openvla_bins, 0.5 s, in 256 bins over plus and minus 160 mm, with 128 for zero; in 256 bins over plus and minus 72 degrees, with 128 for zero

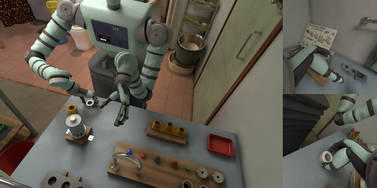R -267 47 830, -8 65 75, 100 6 5, 33, tips 12 15 105, 18 62 105, 3 60 105. L -111 71 555, -63 77 6, -66 -58 47, 81, tips 13 7 104, 18 -85 105, 3 -86 105. Base. Camera 689, 9 -66 -75

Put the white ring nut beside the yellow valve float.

128 129 128 128 128 128 142 127 119 128 128 136 128 128 135 128 73 120 180 126 149 154 249 128 126 128 128 129 128 128 129 128 128 128 128
